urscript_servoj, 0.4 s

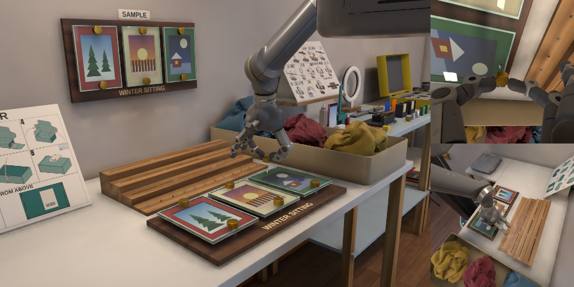R joints 78 79 44 115 80 -59 -110, 421 -304 83, 6 -22 -97, 99 -13 9, 17, tips 0 -22 158, 30 103 172, 0 19 160, -30 103 172. Torso joints 990. Camera 16 666 401, 50 -83 -25, -86 -51 -3
servoj([1.3687, 1.3856, 0.7743, 2.0014, 1.3894, -1.0237, -1.9131])
rq_move(226)
set_thumb([0.000, -0.022, 0.158])
set_index([0.030, 0.103, 0.172])
set_middle([0.000, 0.019, 0.160])
set_ring([-0.030, 0.103, 0.172])
set_torso([0.990])

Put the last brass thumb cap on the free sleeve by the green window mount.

servoj([1.3699, 1.4138, 0.7677, 1.9823, 1.3706, -1.0263, -1.9094])
rq_move(251)
set_thumb([0.000, -0.019, 0.157])
set_middle([0.000, 0.015, 0.158])
